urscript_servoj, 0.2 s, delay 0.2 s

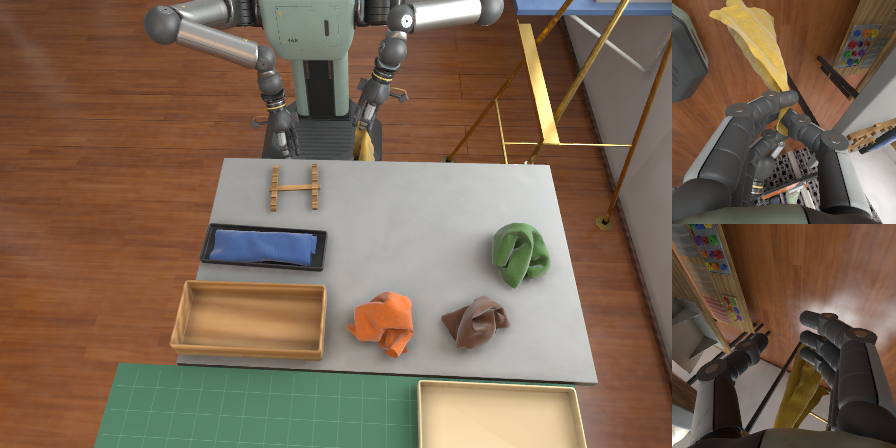R joints 119 27 -115 132 -59 -21 8, 490 -51 650, 49 20 -85, -86 0 -50, 35, tips 0 -27 145, 23 25 147, 0 25 147, -23 25 147. L joints 125 61 -98 129 -71 16 -20, 482 184 782, 32 -34 -89, 94 -1 34, 0, tips 0 4 144, 23 5 143, 0 -11 150, -23 3 143. Torso joints 378. Base. Camera 1536 192 1870, -54 -6 -84, -5 100 -4
servoj([2.0684, 0.4752, -2.0100, 2.3106, -1.0316, -0.3590, 0.1477]) # right
rq_move(185) # right
set_thumb([0.000, -0.027, 0.145]) # right
set_index([0.023, 0.025, 0.147]) # right
set_middle([0.000, 0.025, 0.147]) # right
set_ring([-0.023, 0.025, 0.147]) # right
servoj([2.1839, 1.0719, -1.7097, 2.2491, -1.2370, 0.2772, -0.3404]) # left
rq_move(255) # left
set_thumb([0.000, 0.004, 0.144]) # left
set_index([0.023, 0.005, 0.143]) # left
set_middle([0.000, -0.011, 0.150]) # left
set_ring([-0.023, 0.003, 0.143]) # left
set_torso([0.378])
set_base([0.000, 0.000, 0.0000])

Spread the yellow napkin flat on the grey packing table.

servoj([2.0601, 0.4738, -2.0183, 2.3087, -1.0251, -0.3709, 0.1429]) # right
set_middle([0.000, 0.026, 0.147]) # right
servoj([2.1770, 1.0718, -1.7139, 2.2543, -1.2314, 0.2673, -0.3381]) # left
set_thumb([0.000, -0.009, 0.137]) # left
set_middle([0.000, 0.007, 0.142]) # left
set_ring([-0.023, 0.003, 0.144]) # left
set_torso([0.418])
set_base([0.000, 0.000, -0.0002])
